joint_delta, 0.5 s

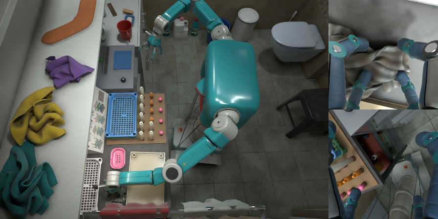R joints 61 75 -52 120 -97 73 44, 456 -268 228, 32 21 -92, -90 -22 -37, 126, tips 0 -75 122, 58 0 123, 0 77 121, -58 0 123. L joints 49 49 -34 41 -122 70 -34, 583 562 34, 22 12 -97, 87 -47 14, 53, tips 0 33 124, 33 0 123, 0 -33 123, -36 0 124. Torso joints 524. Base. Camera 297 636 1316, 3 -42 -91, -100 -9 1

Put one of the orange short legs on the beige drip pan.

Rt500500500i499500500m500500500r500500500 L504528502547508536519499t500500500i500500500m500500500r503500500 B500500500
